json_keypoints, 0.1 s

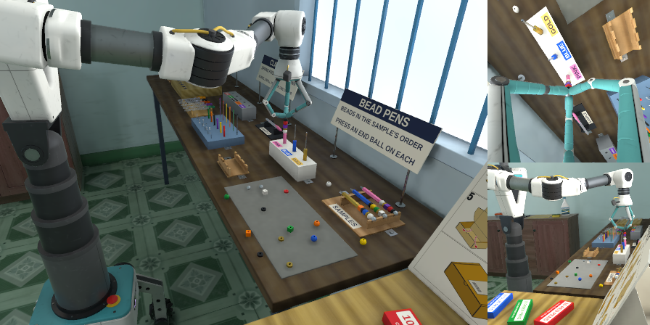R 683 85 114, 0 0 -100, -62 78 0, 4, tips 0 -7 165, 5 4 167, -11 7 167. Base. Camera 332 -883 506, 19 87 -46, 98 -22 0
{"arm": {"points": [682.8, 85.2, 233.7, 690.2, 75.8, 113.7, 675.0, 95.0, 113.7], "thumb": [0.0, -6.9, 165.3], "index": [5.1, 3.7, 166.8], "middle": [-10.7, 6.8, 166.5]}, "base": [0.0, 0.0, 0.000]}

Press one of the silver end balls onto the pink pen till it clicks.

{"arm": {"points": [683.3, 85.1, 231.2, 689.3, 77.5, 111.2, 676.9, 93.2, 111.2], "thumb": [0.0, 0.9, 161.6], "index": [-7.4, -3.2, 158.1], "middle": [4.7, -2.9, 155.5]}, "base": [0.0, 0.1, 0.000]}
